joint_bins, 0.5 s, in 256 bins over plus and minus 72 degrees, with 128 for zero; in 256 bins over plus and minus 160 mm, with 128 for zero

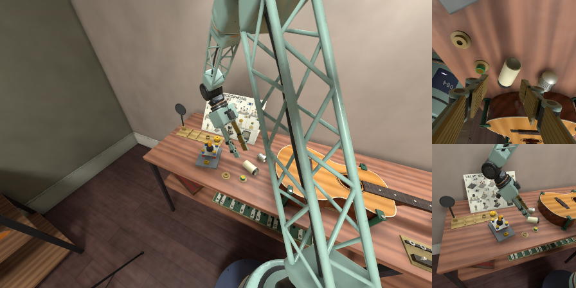R joints -13 37 106 -18 72 -18, 599 30 119, -46 -42 -78, 67 -74 -1, 61. Torso joints 17. Base. Head -5 42. Camera 63 203 653, 74 -6 -67, -8 -100 0

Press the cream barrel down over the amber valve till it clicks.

134 139 125 128 138 135 89 128 128 128 128 128 128
